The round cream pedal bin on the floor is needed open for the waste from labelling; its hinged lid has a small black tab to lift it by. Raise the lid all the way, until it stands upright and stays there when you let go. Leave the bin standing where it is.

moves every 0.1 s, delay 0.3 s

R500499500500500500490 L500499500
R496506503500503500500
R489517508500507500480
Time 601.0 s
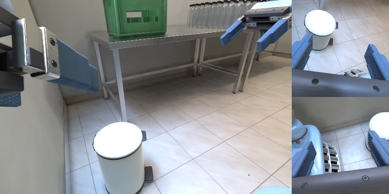C528 R560516355424557468462501593094e635484300 L472517297511556582599484498094e522497193

R481528513500511499500
R476537518501515499490
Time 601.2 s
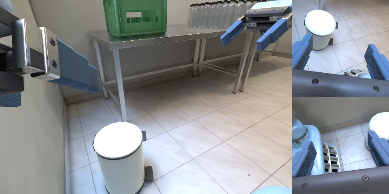C528 R559517356424557469463502593084e635484300 L472517297511556582599484498094e521497194

R474542520501517499500
R473543520501516499489
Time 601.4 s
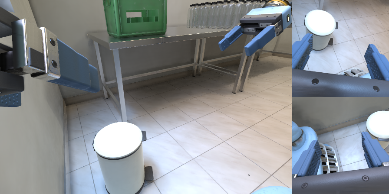C528 R555523358422558475470502595073e634484301 L472517297511556582599484498094e522497194

R473543520501515499500
R473544520501515499490
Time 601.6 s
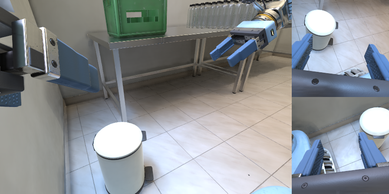C528 R550532363420558484482502598063e633484302 L472517297511556582599484498094e522497194

R474544520500515499500
R474544520500514499489
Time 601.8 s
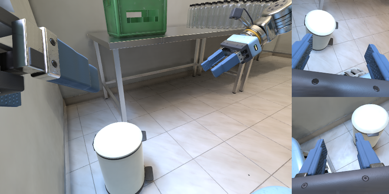C528 R544541367420559493492502600052e632484306 L472517297511556582599484498094e522497194

R474545519501514499500
R474544519501513499490
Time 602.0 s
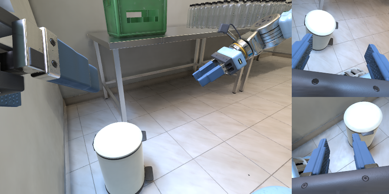C528 R539551371420559501502502600042e629484311 L472517297511556582599484498094e522497194

R475544518501512499500
R475544518501511499479
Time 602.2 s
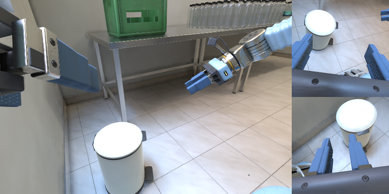C528 R533560375420560508512502599031e625485318 L472517297511556582599484498094e522497193

R477544517501510500500
R479541515500508500500e473518536
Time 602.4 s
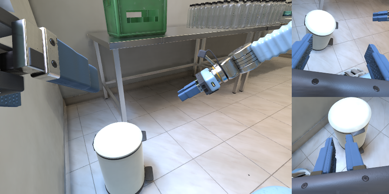C528 R527570379422560515520501598021e621487326 L472517297511556582599484498094e522497194

R480540514500507499500e462515527 L501498499
R478541515501507499500
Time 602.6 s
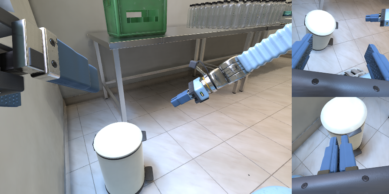C528 R522579383423561521526501596000e616491335 L472517297511556582599484498094e522497193

R478543517501508499500
R477545516501507500500
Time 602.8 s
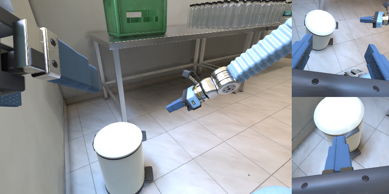C528 R518588385424561523531501595000e609495341 L472517297511556582599484498094e522497193

R478546515501505500500
R480546514501504500500
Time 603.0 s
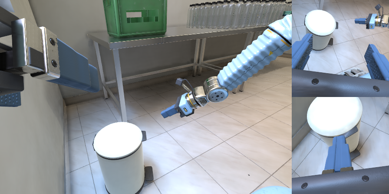C528 R513597389426562527536501593000e598498345 L472517297511556582599484498094e522497193

R483542511501504500500
R487534507
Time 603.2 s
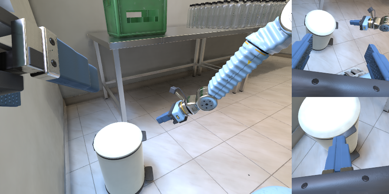C528 R508608392427562530539501592000e588504350 L472517297511556582599484498094e522497193

R492523504
R497510502
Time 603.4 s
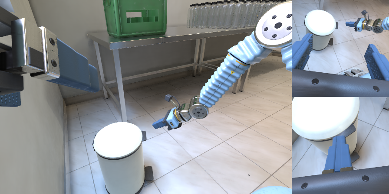C528 R505617394428562532541501591000e579511353 L472517297511556582599484498094e522497193

hold
R500499500
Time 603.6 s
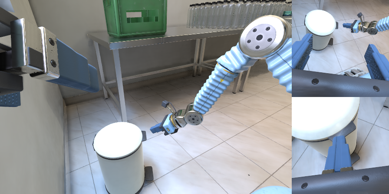C528 R503623395428562532542501591000e575515355 L472517297511556582599484498094e522497193

R500499500
R500502500
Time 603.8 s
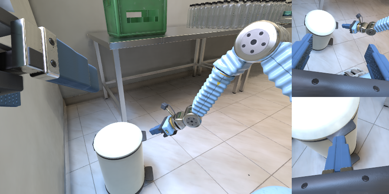C528 R503623395428562533542500591000e574516355 L472517297511556582599484498094e522497193

R502511501
R503522502
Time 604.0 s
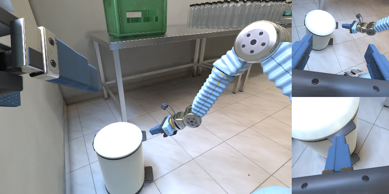C528 R502624395428562533542500591000e574516355 L472517297511556582599484498094e522497193

R501530503
R496531503
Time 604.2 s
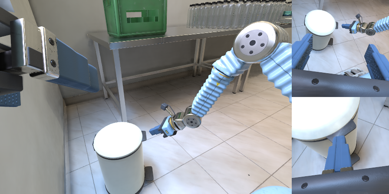C528 R503626395428562533542500591000e573518356 L472517297511556582599484498094e522497193

R489527504e486528509
R484520505e488523506
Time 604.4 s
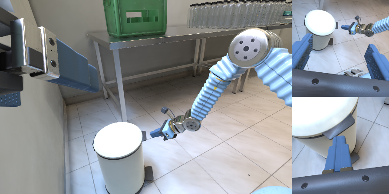C528 R503632396428562533542500591000e571523358 L472517297511556582599484498094e522497193

R483511505
R486503503
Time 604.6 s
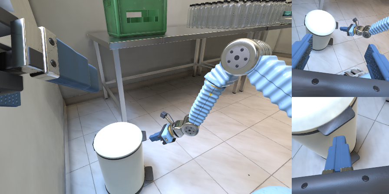C528 R501639397428562533542500591000e568528360 L472517297511556582599484498094e522497193

hold
R498498500
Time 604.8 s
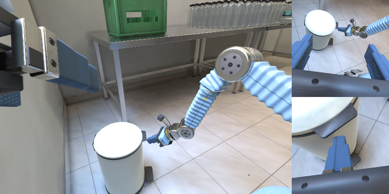C528 R497642398428562533542500591000e566532360 L472517297511556582599484498094e522497193

hold
hold
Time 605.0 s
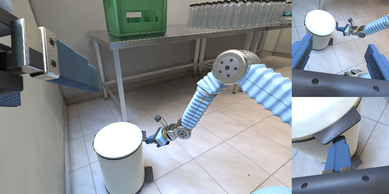C528 R495642398428562533542500591000e565533360 L472517297511556582599484498094e522497193

hold
hold
R501497500
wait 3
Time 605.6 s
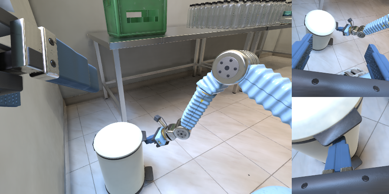C528 R495642398428562533542500591000e565533360 L472517297511556582599484498094e522497193

R501491500
R501483500
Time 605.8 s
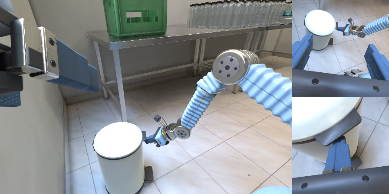C528 R495642398428562533542500591000e565533360 L472517297511556582599484498094e522497193

R499473500501500501500
R498465500
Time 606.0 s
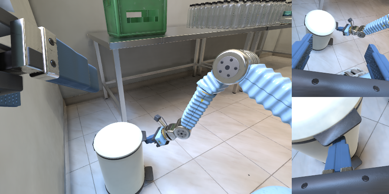C528 R495641398428562533542500591000e565532360 L472517297511556582599484498094e522497193

R495456499501501501500
R491451499501501501500
